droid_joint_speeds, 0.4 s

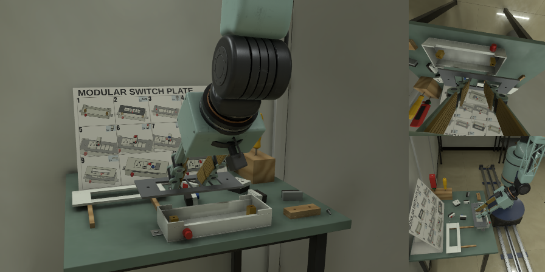R joints 23 50 126 68 -46 -4, 592 -486 105, 2 -73 -68, 100 2 1, 47. Torso joints 152. Camera 812 219 344, -33 -92 -20, -94 33 1

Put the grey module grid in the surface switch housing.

[-0.06, 0.09, 0.21, -0.17, -0.16, 0.34, 0.80, 0.000]
